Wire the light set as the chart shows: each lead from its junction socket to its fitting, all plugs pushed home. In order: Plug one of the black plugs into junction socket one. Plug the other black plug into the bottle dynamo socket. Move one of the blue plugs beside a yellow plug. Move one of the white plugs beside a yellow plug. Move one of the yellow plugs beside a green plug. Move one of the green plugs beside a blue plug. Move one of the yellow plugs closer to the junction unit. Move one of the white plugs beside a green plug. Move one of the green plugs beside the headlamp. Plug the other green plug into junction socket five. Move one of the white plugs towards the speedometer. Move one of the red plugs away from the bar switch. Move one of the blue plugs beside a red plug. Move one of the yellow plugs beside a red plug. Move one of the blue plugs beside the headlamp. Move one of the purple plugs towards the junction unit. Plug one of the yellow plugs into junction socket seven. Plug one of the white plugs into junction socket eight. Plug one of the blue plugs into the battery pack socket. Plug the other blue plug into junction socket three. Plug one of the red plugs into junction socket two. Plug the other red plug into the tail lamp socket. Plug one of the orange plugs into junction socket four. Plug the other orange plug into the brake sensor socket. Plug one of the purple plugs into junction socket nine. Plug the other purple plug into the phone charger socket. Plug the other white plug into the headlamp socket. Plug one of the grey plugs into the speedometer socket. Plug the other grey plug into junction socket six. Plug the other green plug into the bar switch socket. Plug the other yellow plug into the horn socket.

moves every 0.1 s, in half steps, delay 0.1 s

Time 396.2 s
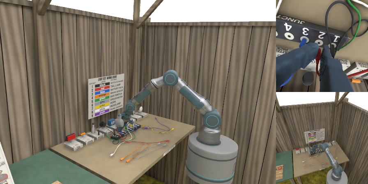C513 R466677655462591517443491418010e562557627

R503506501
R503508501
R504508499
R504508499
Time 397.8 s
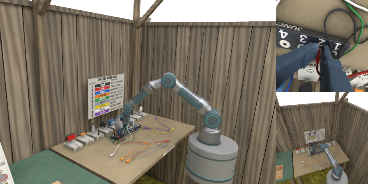C513 R467683655468594511443491418010e559563629

R511534498
R510538496
R511542495
R502498499499500498500
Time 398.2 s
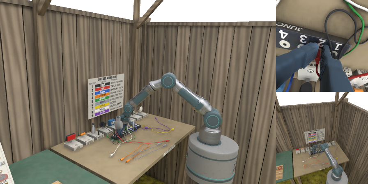C513 R467684655468594511444491418010e558563629

hold
hold
hold
hold
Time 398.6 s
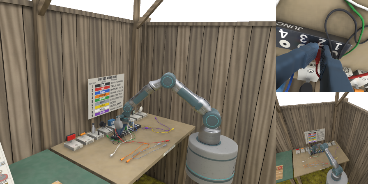C513 R466684655468594511444491418010e559563629

hold
R505498497499500498510
R507498496498500497500
hold
R503498501
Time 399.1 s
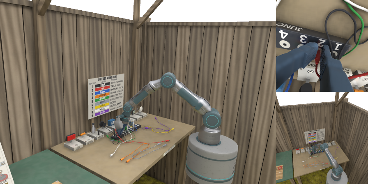C513 R467684654470595511444491418017e559562629

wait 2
R503498501
R503496498
R507492496
R513478494501498497500
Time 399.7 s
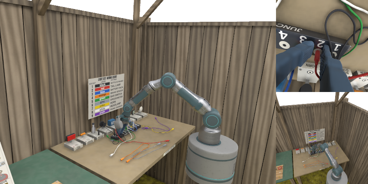C513 R467684654470595510443491418020e559563629

R522462493498496494500
R536444494497492488500
R552440501497490480500
R571446509496486474500
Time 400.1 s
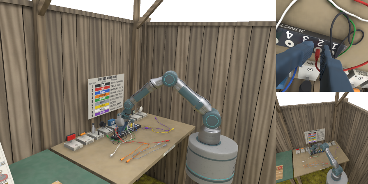C513 R471677653474596509446493416020e562558628

R586458519495484473500
R596468529495484471500
R601474532496484471514
R605476535495484469500
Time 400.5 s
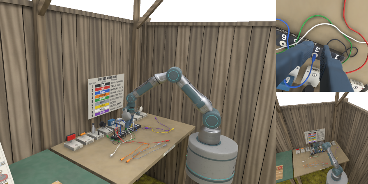C513 R488668656491600504454500411020e569551630

R605476534496484469500
R604476536495484469500
R602478534495486469500
R597478531497486471500
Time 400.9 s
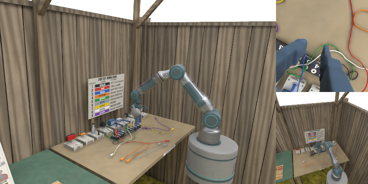C513 R509663663512599501466505406034e575547633

R584480527497488475500
R561484520497490482500
R536490512500494487500
R517496505
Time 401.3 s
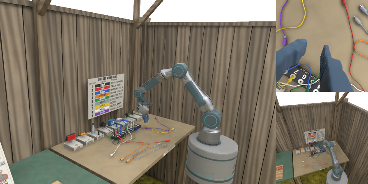C513 R525660668527596500475507403034e579544636

hold
hold
hold
B500502500
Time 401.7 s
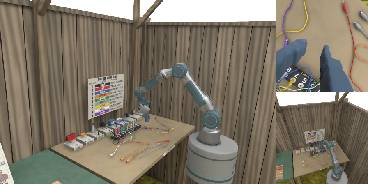C513 R527659669530595500477508403034e579544636

B501509500
B502522500
B503536500
B504548500
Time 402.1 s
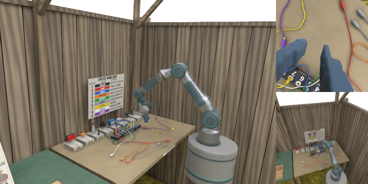C513 R524659665530595500477507403034e577544633

B505556500
B506561500
B506563501
B506561501
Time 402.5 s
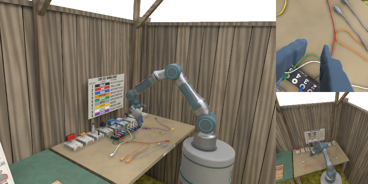C513 R510659645530595500477508403034e564544614

R504496499 B505554500
B504545500
B503534500
B502520500
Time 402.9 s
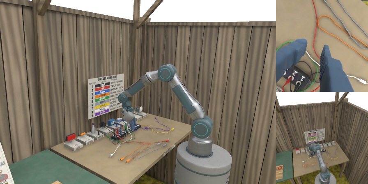C513 R498659626530595501477508403034e551544595

hold
hold
hold
hold
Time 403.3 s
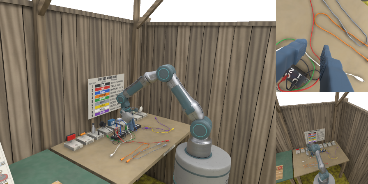C513 R496659624530595500477508403034e548544591

hold
hold
hold
R521502505500496494500
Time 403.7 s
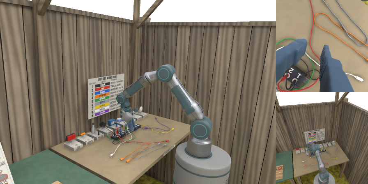C513 R496659624530595500477508403034e548544591

R544506510497492486500
R567512515496488478500
R580516519495484474500
R587518522495484470500
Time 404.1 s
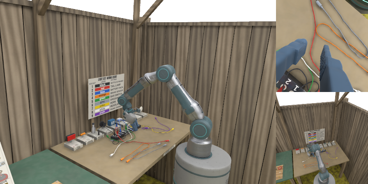C513 R506661626541591501484508402034e548545592

R590516523495482470500
R591516523495482468500
R592516522496482468500
R591516523495482468500
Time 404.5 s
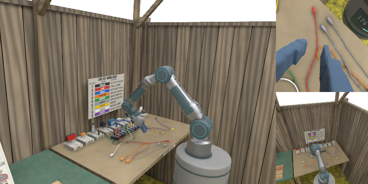C513 R525666631559580504499506400034e547547596

R590516522496482468500
R591516522497482468500
R589516523496482468500
R588516523495482468500
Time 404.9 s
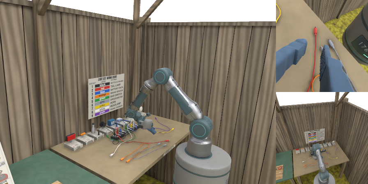C513 R544670636575565510512501401034e545551600

R588516523496482469500
R585516513494482470500
R576518520497482470500
R556524515497484474500
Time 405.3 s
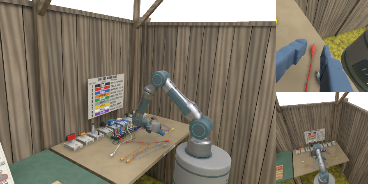C513 R561673641586548518525493403034e542556605

R538528510497488480500
R519524503498492486500
R508518501499494490500
R502508498
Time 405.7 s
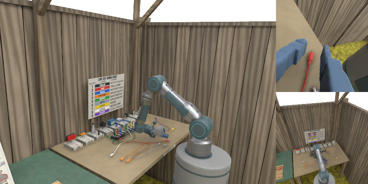C513 R568679644590537524531487406034e537565610

hold
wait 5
R500498498
hold
hold
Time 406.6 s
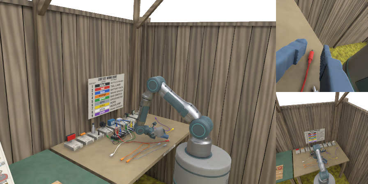C513 R568680643590536525531487406034e535567610

hold
R507508507500498500482
R512518515
R514524515500498502500
R511524511502496502500
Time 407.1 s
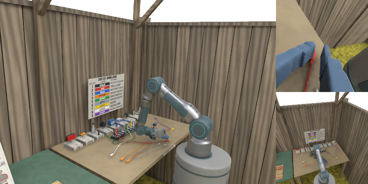C513 R569683645590535526532487406016e535569612

R509522505
R506520502500500500500
R504514500
R502510498
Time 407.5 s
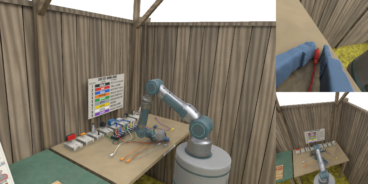C513 R571687647589536527533487407016e534573614

hold
R502504498500500500493
hold
hold
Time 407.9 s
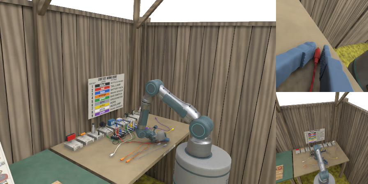C513 R571688647590535528533488406014e533574615

hold
R502502496498500502500
hold
hold
R502492496
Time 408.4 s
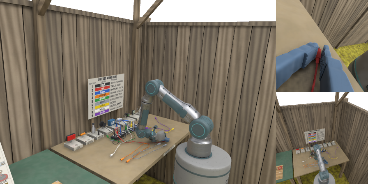C513 R571688647589535528534488407010e533574615

R500482498
R498470500
R496464500500502502500
R484454497501504508500
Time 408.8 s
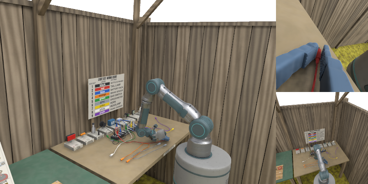C513 R570685647589536527533488407010e535571614

R467448492503506514495
R444454483504510520495
R422468474504514522495
R407482470504516524500
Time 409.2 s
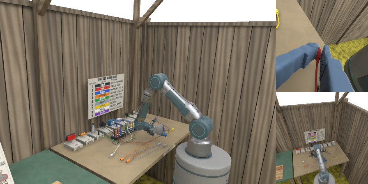C513 R564676646587544524530492405010e539561608

R400488465504514526500
R398490463505514528500
R397490462504514528500
R398492464502516527500
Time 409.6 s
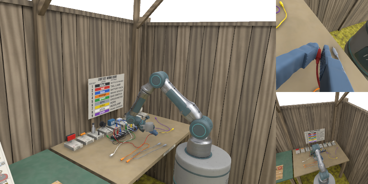C513 R543673639579558517521500402010e539557601

R395492471504516528500
R397492466503514528500
R397490464504514528500
R397490464506516527500
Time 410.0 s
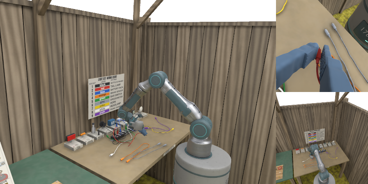C513 R520671631568572511510505401010e537557596

R396490465504516528500
R396492465503514528500
R396492466503514528500
R396492466503514528500
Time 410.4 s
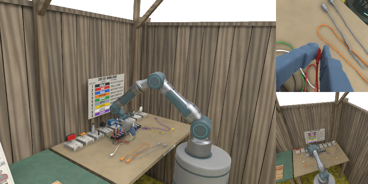C513 R498669624554584506498509400010e534558592

R395490465504516528500
R396490466504516528500
R395490466504514528500
R396490467505514528500
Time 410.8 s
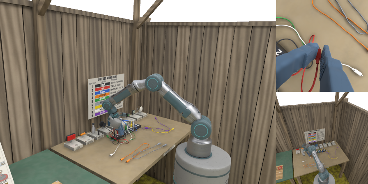C513 R476667617538592504485510402010e530560588

R395490466503514528500
R395490468504514528500
R394488467504514528500
R395488468505516528500
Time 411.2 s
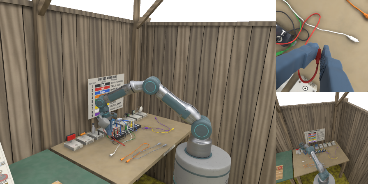C513 R453665610520598504474510404010e526565585

R396488467503514529500
R395490469505514531500
R394488468504514529500
R395488469505514529500
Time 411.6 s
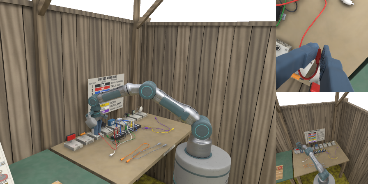C513 R431662602502600506462506408010e520572581

R397494472505514529500
R405508485504516530500
R416524499504514529500
R436544513504512528500
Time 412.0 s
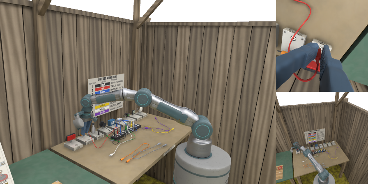C513 R409661597483598510452501412010e513584577

R455556519504512523500
R475556517502510520500
R490550511502508515500
R499534506502504511500
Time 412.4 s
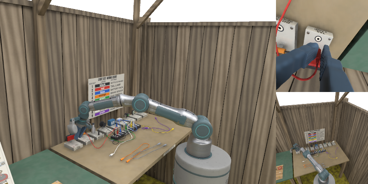C513 R398672599469594514445494417010e511592577

R502522503502502506500
hold
R504502502
hold
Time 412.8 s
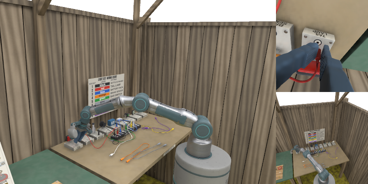C513 R397677600465592516443492418010e511591577

hold
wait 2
R507496503
hold
hold
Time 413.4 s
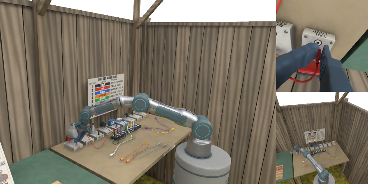C513 R397677600465592516443492418010e511591577

hold
hold
R504500499501500502500
R506506501
R506508501
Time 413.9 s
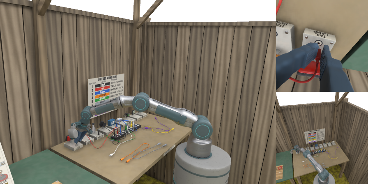C513 R397678600464592516443492418010e511590577

R505508504
R505508504498500501500
R504508502
R503508501
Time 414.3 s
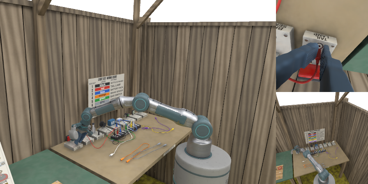C513 R398680601464592516443492418010e511591577

R504508499
R504508499499500498500
R506512498498500497500
R506516498497500495500
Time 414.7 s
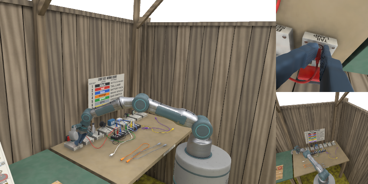C513 R398682601464592515443492418010e511592578

R506518498
R508522497497500495500
R508526497
R509530499
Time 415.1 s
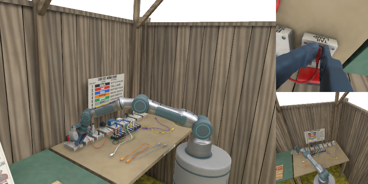C513 R398682601465593515443492418010e510594578

R509532499
R509530499
R511536498
R511540498
R511546498
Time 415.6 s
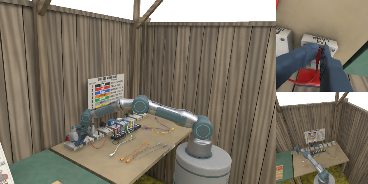C513 R398684601465592514443491418010e510595578

R500498500500500500500
R503498501499500498500
hold
hold
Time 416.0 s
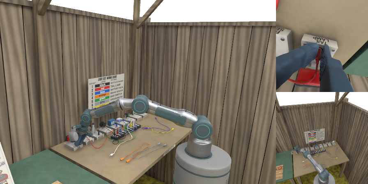C513 R398683601466593514443492418010e510594578

hold
hold
R504500499500500500510
R506500498499500498500
hold
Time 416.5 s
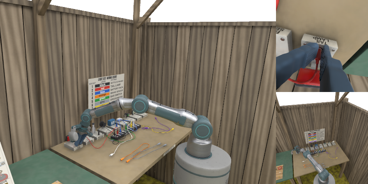C513 R398683601465593514443491418010e510594578

R504498499
hold
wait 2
R504496499
R505496497
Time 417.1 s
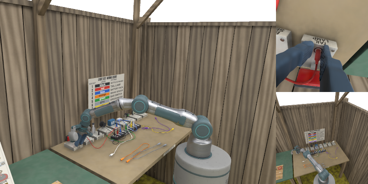C513 R398684601466593514443491418020e510594578

R510486493497502499500
R514472493494504499500
R522452490489506498500
R530436487482512498500
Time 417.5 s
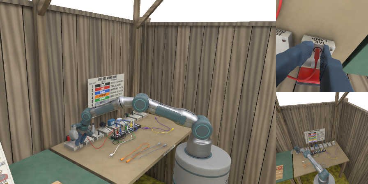C513 R400680599467594512442490419020e511592578

R538428484475516495500
R542428483469518495500
R551438482468520494500
R563450480467522493500
